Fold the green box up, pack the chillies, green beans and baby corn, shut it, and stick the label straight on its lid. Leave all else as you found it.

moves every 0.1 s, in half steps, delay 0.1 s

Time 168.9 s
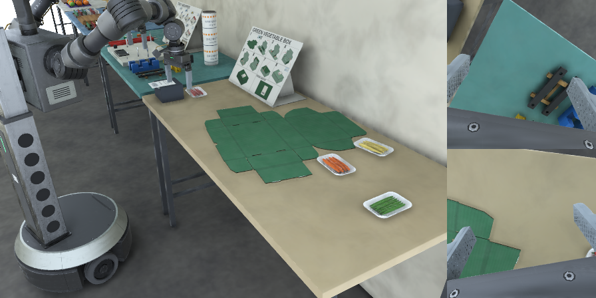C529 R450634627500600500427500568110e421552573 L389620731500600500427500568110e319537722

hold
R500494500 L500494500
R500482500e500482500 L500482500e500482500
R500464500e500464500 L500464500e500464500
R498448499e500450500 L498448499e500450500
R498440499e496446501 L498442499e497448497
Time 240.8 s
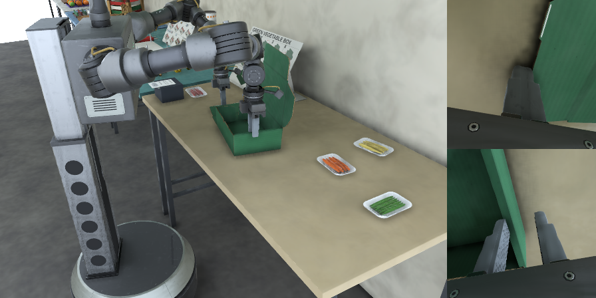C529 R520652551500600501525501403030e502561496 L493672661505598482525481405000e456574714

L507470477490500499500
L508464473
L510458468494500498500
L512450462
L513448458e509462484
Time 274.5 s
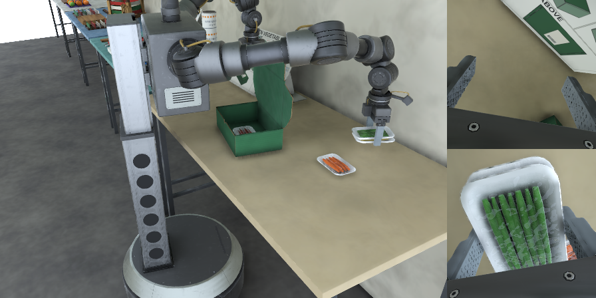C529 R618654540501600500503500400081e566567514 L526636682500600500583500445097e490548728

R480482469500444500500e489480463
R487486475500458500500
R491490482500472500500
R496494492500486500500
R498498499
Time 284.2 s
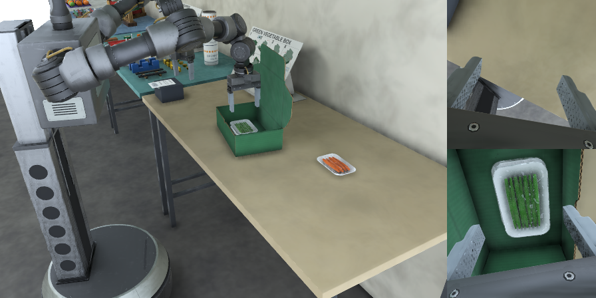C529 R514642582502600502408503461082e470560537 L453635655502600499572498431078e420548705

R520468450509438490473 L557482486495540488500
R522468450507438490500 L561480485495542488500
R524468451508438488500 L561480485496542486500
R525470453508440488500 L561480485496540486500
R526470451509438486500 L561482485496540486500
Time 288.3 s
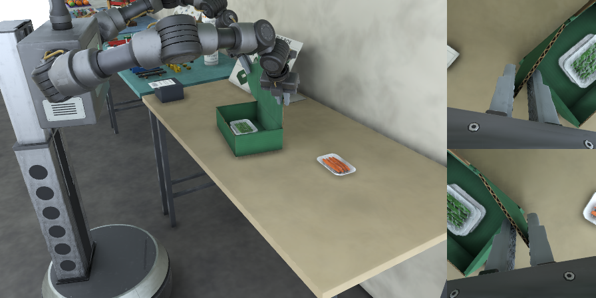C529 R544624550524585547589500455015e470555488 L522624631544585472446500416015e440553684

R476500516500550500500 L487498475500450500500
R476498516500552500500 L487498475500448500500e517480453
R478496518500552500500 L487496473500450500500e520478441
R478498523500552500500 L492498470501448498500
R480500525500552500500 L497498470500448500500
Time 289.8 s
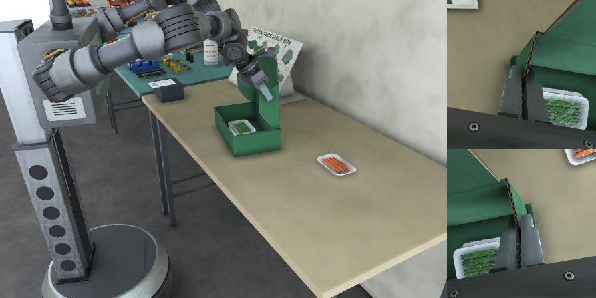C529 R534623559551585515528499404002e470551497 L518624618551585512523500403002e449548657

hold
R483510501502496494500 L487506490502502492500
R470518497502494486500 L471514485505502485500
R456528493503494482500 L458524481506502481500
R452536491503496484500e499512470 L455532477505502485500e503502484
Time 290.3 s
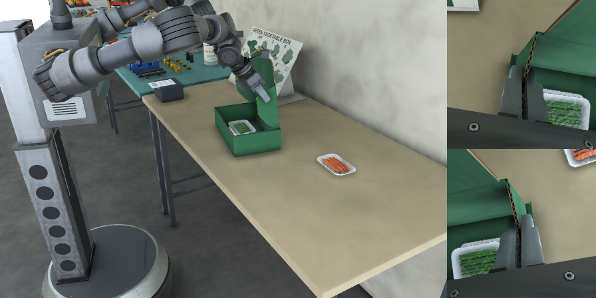C529 R531625558557580517529499404003e470551493 L515625617557581514523501403002e449548657

R452542491503498484500e500514479 L457538478505502485500e503496470
R456548495502498486500 L458544481505502485500e505494456
R460552494502498486500 L462548482506502487500e510502449
R464556495502496486500 L464552482506502487500e511508438
R468560496500496487500 L469556484505502489500e511512430
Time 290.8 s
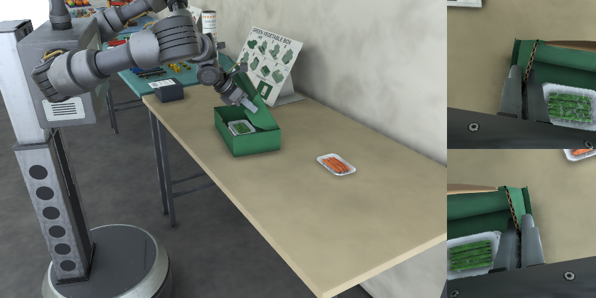C529 R521633555569569519529498404003e470555487 L505633615569570519525502403003e450547650

R473562498499498489500 L475558486505502491500e513522433
R477560499499498491500 L479556485504502493500e513530437
R483554501500498494500 L483550486506502494500e514538448
R491536503499498497500 L491534489e509526465
R494520505
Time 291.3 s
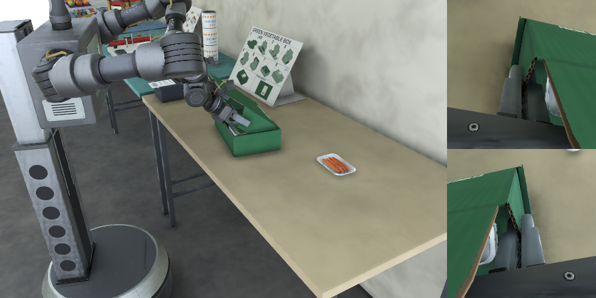C529 R515644554576561521528497404003e472565487 L499644613576561522526503403003e453553635

hold
hold
L500504494501502504523
hold
hold
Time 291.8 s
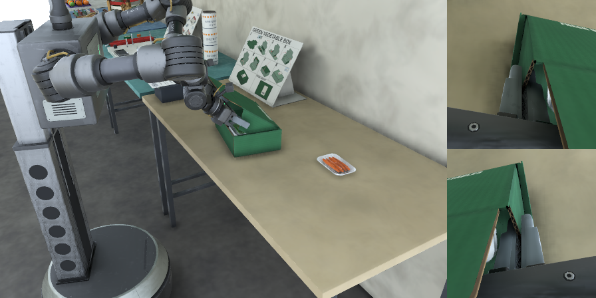C529 R515645554577561521528497404002e473566487 L499645613576561522525503403002e453554633

R498506506
hold
hold
L497498501
L484488497e489476480
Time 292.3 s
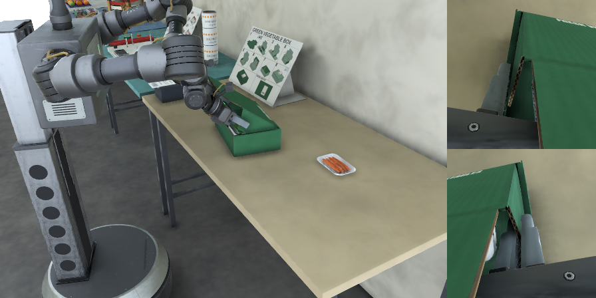C529 R515645554576561521529497404002e473566487 L499645612575562521525504403025e453554633

L467474492e480454458
L447456483e468436442
L436446484e455422436
L439448508496500505500e457420484
L453456542494502513500e468430557
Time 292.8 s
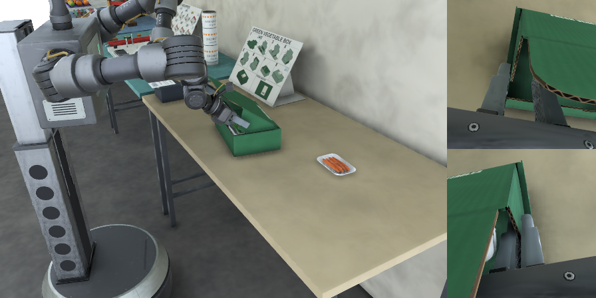C529 R515645554576561521529497404002e473566488 L488637609575562521524504403025e448543624

L474470578492506520500e481452647
L492484598490510524540e483482715
L521496594483516528540
L546502575476520530540
L572508543470526530540
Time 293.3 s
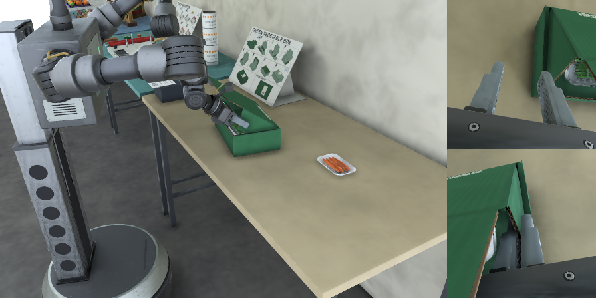C529 R515645554576561521529497404002e473566487 L486632627564577509516498401046e442534658

R500506500497500501500 L588512519466532529540
L599514504463536530537e485576589
L601514498462534528500e504566541
L602512488464532527500
L598514476468530523500
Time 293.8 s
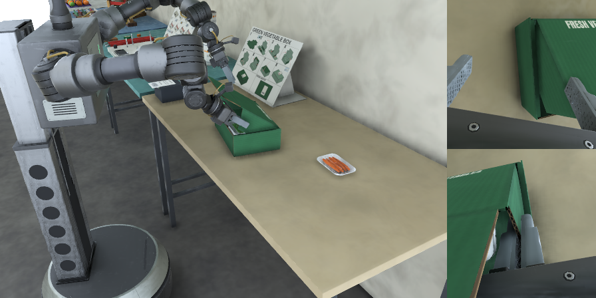C529 R514645555576561521529497404002e473566488 L507635631540587472495472404105e435551690

L588516446476522518500
L572520418
L560520395
L555520389
L552522393
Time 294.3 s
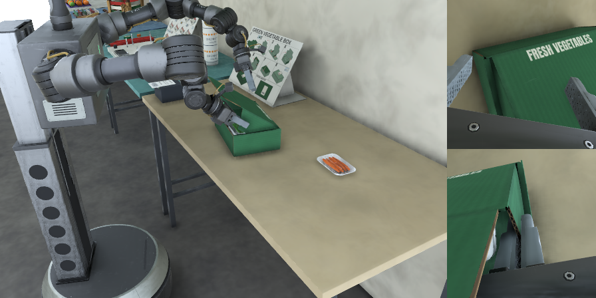C529 R514645555576561521529497404002e473566488 L525638615527586456487458410105e448562674

L547524402
L536530419
L521536439
L509542459
L501544469
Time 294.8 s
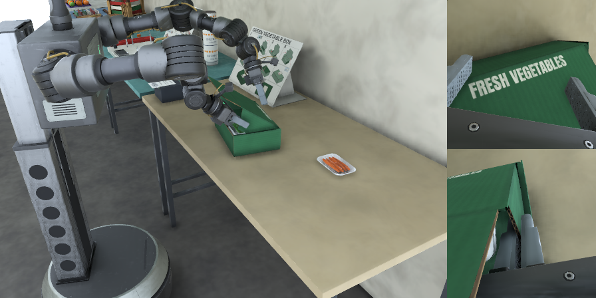C529 R514645555576561521529497404002e473566488 L534645595527586456487458410105e456570652

L500532481
hold
L501502498
hold
hold
R501504498497500501524
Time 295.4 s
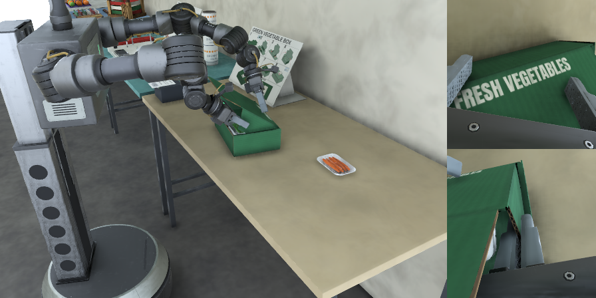C529 R514645555576561521529497404002e473566488 L533650592527586456487458410105e457574648

hold
hold
hold
hold
R500500500
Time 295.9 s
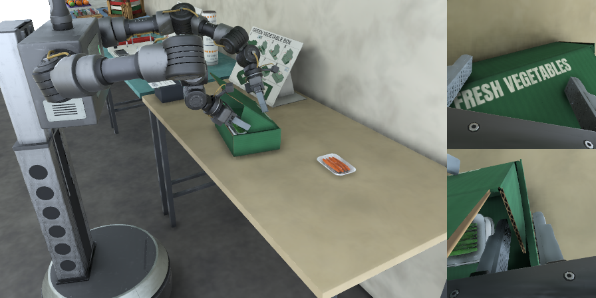C529 R515646554576562521529496404026e473566488 L534650592528586456487458410105e457574648

R494496498
R481484494
R462468488
R445452483
R431442479499500502540
R426436477498500506540e475408526
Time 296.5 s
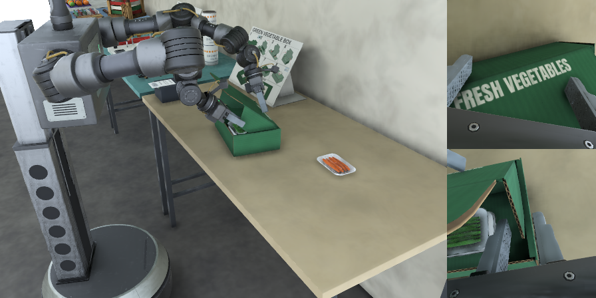C529 R508641552576562521529496404026e472561489 L534650592527586456487458410105e457574648

R426432477498500512540e461396517
R425426479497504524540e448390492
R431424493496506532540e441398480
R447426528494504534540
R466436561493502529530
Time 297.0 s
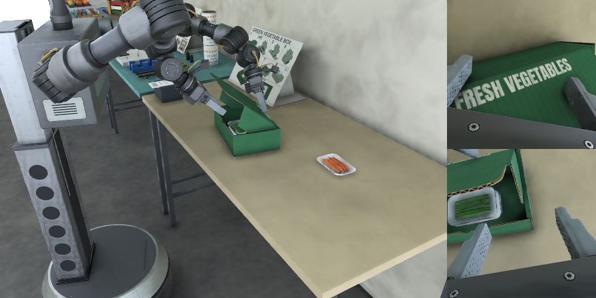C529 R491624548567571519528499404080e462537490 L534650592527586456487458410105e457574648

R483444587494500525500
R491452596495500522500
R495454597497500518500
R496458587495500515500e483472574
R496464572496500511500
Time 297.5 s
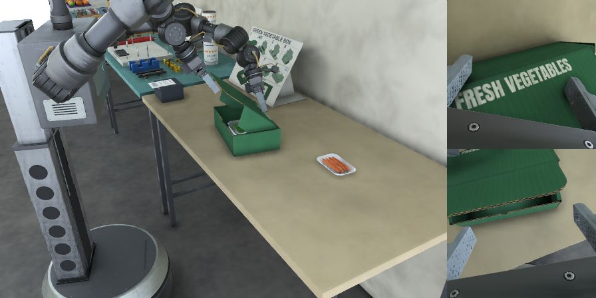C529 R486611566552584515527500404110e456526502 L534650592527586456487458410105e457574648

R497474549497500510500
R499488525
hold
hold
hold
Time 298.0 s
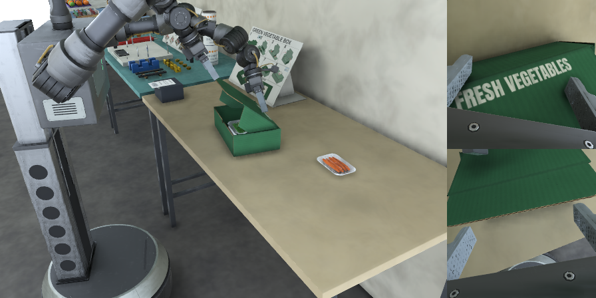C529 R486606577546588513527500404110e454523512 L534650592528586456487458410105e457574648

R504516508
R510530516
R514540517
R515536511
R510532503
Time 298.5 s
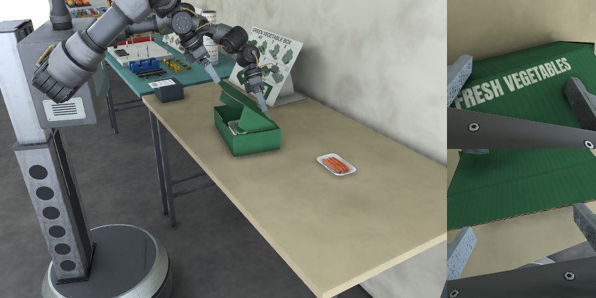C529 R487610579546588513527500404110e456526514 L534650592528586456487458410105e457574648

R502528501
R494528498501500496500
R492532498502500492500
R492542498504500487500
R494550498505500483500
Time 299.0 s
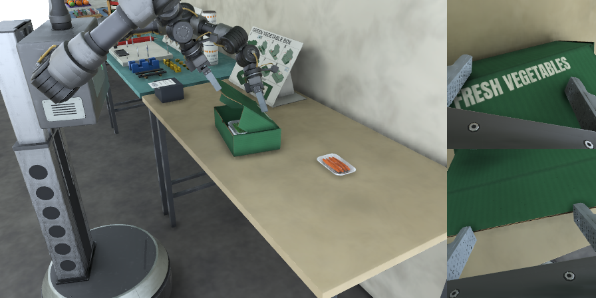C529 R487617579548587513527500404110e459530516 L533650592528586456487458410105e457574648

R496554499507502479500
R500558500507502477500e509528553
R506558502505502476500
R510558503505502478500
R513552504506500481500
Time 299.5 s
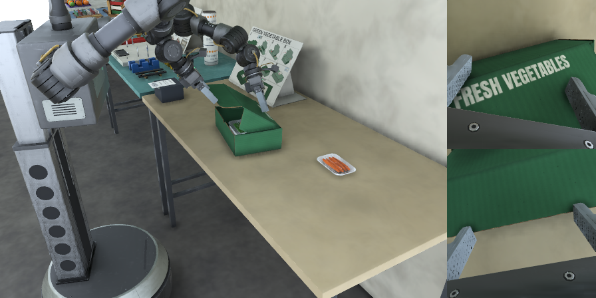C529 R484628578561577517527500404110e461535525 L534650592528586457486459410106e457574648

R517550505505500483500
R524552505502500488500
R527550506500500492500
R520534504
hold
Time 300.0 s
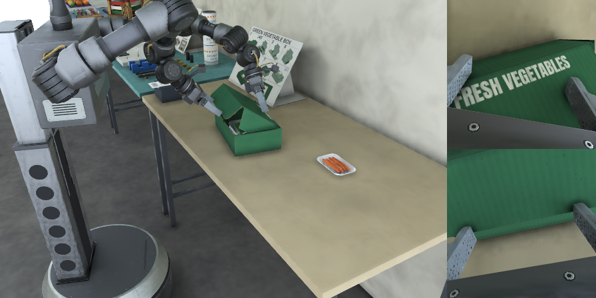C529 R488640580570569520527500404110e465546535 L534650592528586457486459410105e457574648

R503502499
hold
hold
R514510502496502511500 L496502501498500499500
R525520506492502525500 L493504502499502496500
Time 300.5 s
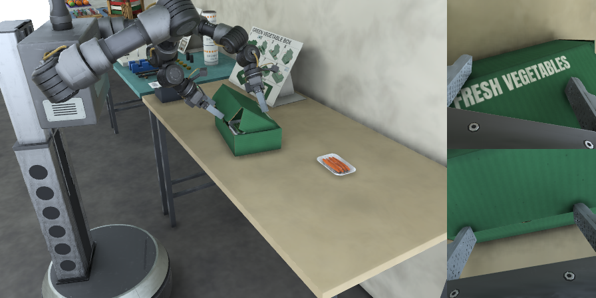C529 R489642580570568520528500404110e466548535 L534650592528586457486459410105e457574648

R533526508489502536500 L491506503502504492500
R529526507490500539500 L491508501505506491500
R519526506490500539500 L492512500509508492500
R508526502491502537500e507512483 L494514500508508494500
R498524499492502533500 L496520501507506498500
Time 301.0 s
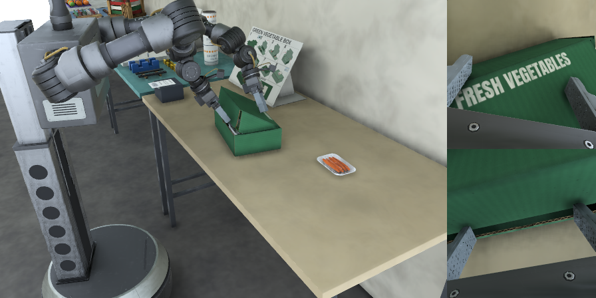C529 R495647581550585514527500404110e470553523 L533650592532585457480462410105e457573652

R494520498494502527500 L497522501
R496512501495500517500 L498522499
L498516499
R502500501 L498514499
hold
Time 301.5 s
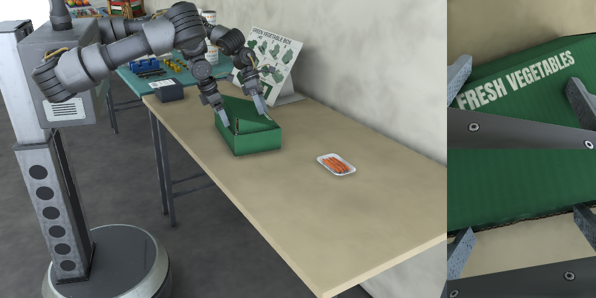C529 R494651581533594509528500404110e471555523 L533652593533585458477464409106e457574651

hold
R490496497 L498514499
R475490492 L500516500
R455484488 L500518500
R446482485 L500518500
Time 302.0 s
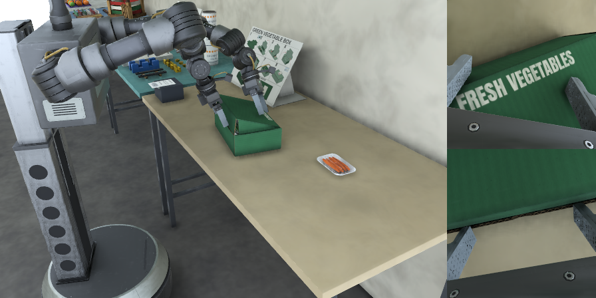C529 R491651580533594509527500404110e471554522 L533652592532585458477464410106e457574652

R454486486 L500520500
R470490489
R485496493
R494500498
hold
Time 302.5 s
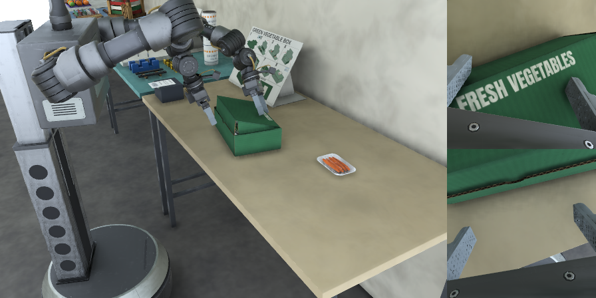C529 R482648578534594509527500404110e470550521 L533653593532585458477464410106e457575651

hold
hold
hold
R504504501
hold
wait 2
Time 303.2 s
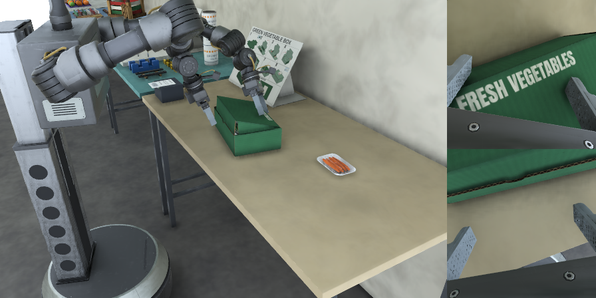C529 R482648578533594509527500404110e470550521 L533653592532585457477463410106e457575652

R503476499
R506454500
R527434500
R552436501e486460479
R587456504e494482486
R605484505e504506493
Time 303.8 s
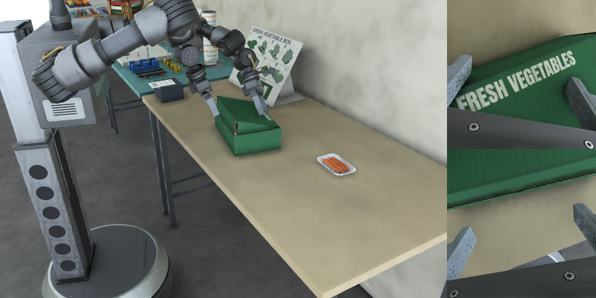C529 R486638578533594509527500404110e467544518 L533653592532585457477463410106e457575652

R589524503500498500500
R558552501
R523574499
R504576499 L500510500
R497568497 L503486499
